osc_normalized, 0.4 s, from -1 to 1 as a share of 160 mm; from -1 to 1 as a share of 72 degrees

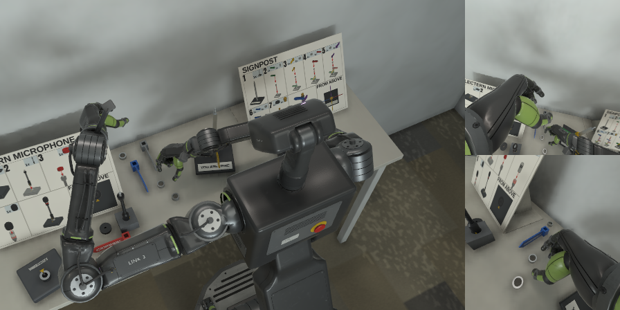R 419 187 69, -19 33 -93, 87 50 0, 30, tips 15 16 124, 15 78 126, 6 44 74, -10 40 66, -21 39 59. L 383 320 496, 32 -70 -64, -91 -41 0, 25, tips 15 -19 125, 15 -74 126, 7 -43 74, -10 -41 66, -21 -39 60. Base. Camera -487 474 1590, 48 -28 -83, -44 -90 5

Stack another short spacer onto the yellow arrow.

[0.017, 0.039, -0.051, 0.000, 0.000, 0.000, 0.48, -0.001, 0.029, -0.003, 0.000, -0.029, -0.003, 0.000, 0.000, 0.000, 0.000, 0.000, 0.000, 0.000, 0.000, 0.000, 0.000, 0.000, 0.000, 0.000, 0.000, 0.000, 0.48, 0.000, 0.000, 0.000, 0.000, 0.000, 0.000, 0.000, 0.000, 0.000, 0.000, 0.000, 0.000, 0.000, 0.000, 0.000, 0.000, 0.000, 0.000]
